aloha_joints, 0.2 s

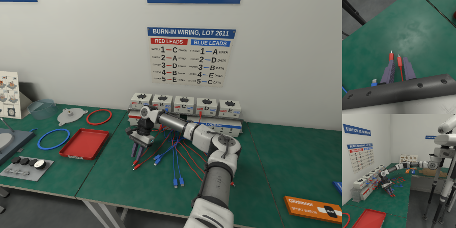R joints 25 79 -93 84 112 -88 -96, 674 233 44, -49 25 -84, 44 90 1, 23. Torso joints 655. Base. Head 7 39. Camera 255 11 658, 77 10 -63, 13 -99 0
[0.434, 1.375, -1.625, 1.472, 1.963, -1.538, -1.668, 0.21, 0.655, 0.000, 0.000, 0.000, 0.126, 0.675]

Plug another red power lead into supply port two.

[0.441, 1.345, -1.640, 1.474, 1.935, -1.510, -1.655, 0.21, 0.655, 0.000, 0.000, 0.000, 0.125, 0.675]
